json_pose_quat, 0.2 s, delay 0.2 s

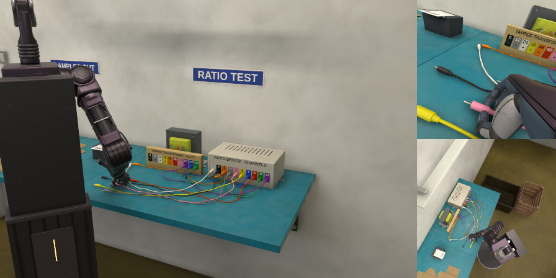R 234 -289 5, 34 27 -90, 61 -79 -1, 1, tips 14 27 90, 15 46 92, 6 36 55, -8 34 50, -17 33 45. Base. Camera -1385 -18 724, 87 -40 -30, -42 -91 0
{"arm": {"position": [0.234, -0.289, 0.005], "rotation": [0.078, -0.923, -0.311, -0.211], "gripper": 0.001, "thumb": [0.014, 0.027, 0.090], "index": [0.015, 0.046, 0.092], "middle": [0.006, 0.036, 0.055], "ring": [-0.008, 0.034, 0.050], "little": [-0.017, 0.033, 0.045]}, "base": [0.000, 0.000, 0.000]}

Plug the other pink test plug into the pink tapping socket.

{"arm": {"position": [0.221, -0.320, 0.033], "rotation": [0.100, -0.953, -0.193, -0.213], "gripper": 0.000, "thumb": [0.015, 0.031, 0.089], "index": [0.016, 0.043, 0.090], "middle": [0.006, 0.037, 0.054], "ring": [-0.008, 0.034, 0.049], "little": [-0.017, 0.033, 0.044]}}
